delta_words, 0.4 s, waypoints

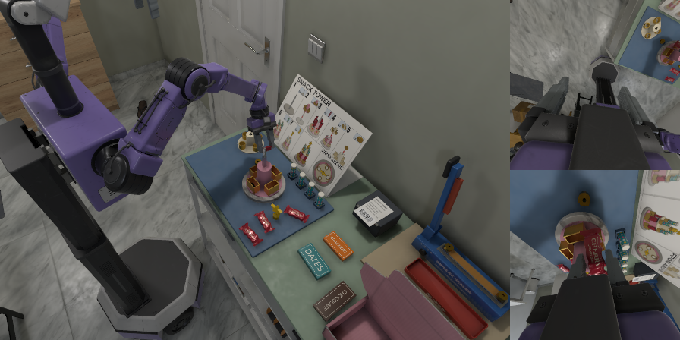R 37 897 879, 18 93 -33, 88 0 47, 38. L -371 513 1158, 0 100 0, 67 0 -74, 94. Base. Camera 1056, 0 76 65, 100 0 0

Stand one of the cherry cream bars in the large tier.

R left 34 down 6 near 19 tipnear 25 ccw 5 tipright 14 close 10 L right 0 tipaway 0 B500500500
